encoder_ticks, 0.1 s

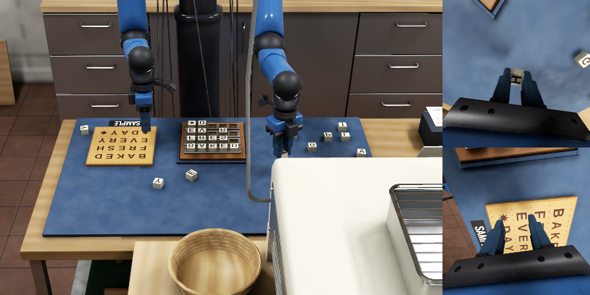R joints -10 -1 114 0 -114 95, 414 -158 82, 0 0 -100, 100 8 0, 44. L joints 4 24 82 0 -106 26, 576 248 88, 0 0 -100, -50 87 0, 23. Torso joints 771. Base. Camera 2104 35 1203, -81 2 -58, 2 100 1
1938,2041,3346,2050,756,3129,44,2091,2320,2981,2050,845,2347,23,771,0,0,2048

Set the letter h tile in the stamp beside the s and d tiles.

2043,2005,3380,2045,761,2999,44,2041,2252,3083,2048,812,2585,1,771,0,0,2048
